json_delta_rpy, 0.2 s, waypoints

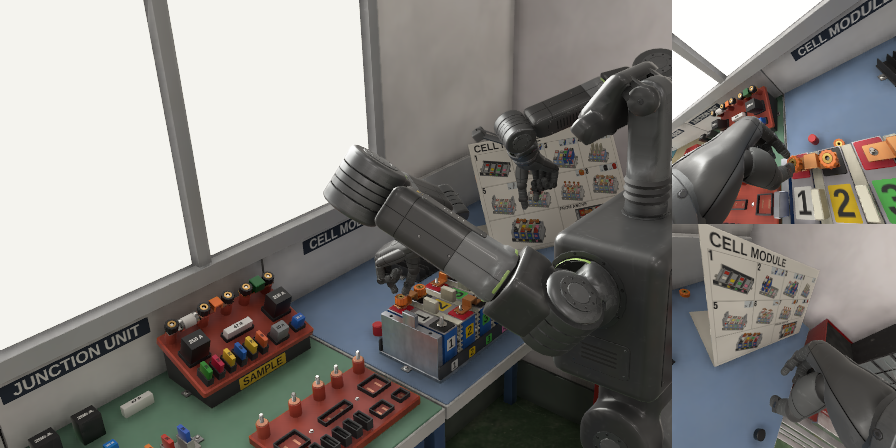R 408 -329 1054, 0 0 -100, 5 -100 0, 21, tips 15 22 124, 15 72 126, 6 44 74, -10 41 66, -22 39 59. L 445 91 996, 0 -1 -100, -95 -32 0, 1, tips 15 -35 124, 16 -58 126, 7 -43 74, -10 -40 66, -22 -39 59. Base. Camera -412 1020 1724, 68 -61 -41, -69 -72 -8

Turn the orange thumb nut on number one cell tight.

{"right": {"position": {"x": 0.0, "y": -0.5, "z": -0.3}, "rotation": {"roll": 0.1, "pitch": 0.0, "yaw": -0.1}, "grip": 0.21, "thumb": {"thumb_x": -0.1, "thumb_y": -0.3, "thumb_z": 0.0}, "index": {"index_x": -0.5, "index_y": 0.3, "index_z": 0.1}, "middle": {"middle_x": -0.2, "middle_y": -0.1, "middle_z": 0.4}, "ring": {"ring_x": 0.0, "ring_y": 0.1, "ring_z": 0.0}, "little": {"little_x": 0.2, "little_y": 0.0, "little_z": -0.1}}, "left": {"position": {"x": 0.0, "y": -1.3, "z": 0.1}, "rotation": {"roll": 0.2, "pitch": 0.2, "yaw": 53.3}, "grip": 0.00, "thumb": {"thumb_x": 0.0, "thumb_y": -0.6, "thumb_z": 0.5}, "index": {"index_x": -0.4, "index_y": 0.0, "index_z": 0.4}, "middle": {"middle_x": -0.1, "middle_y": 0.2, "middle_z": -0.9}, "ring": {"ring_x": 0.0, "ring_y": 0.0, "ring_z": 0.2}, "little": {"little_x": 0.5, "little_y": -0.1, "little_z": -0.6}}, "base": {"forward": -0.4, "left": 0.1, "turn_left": 0.0}}
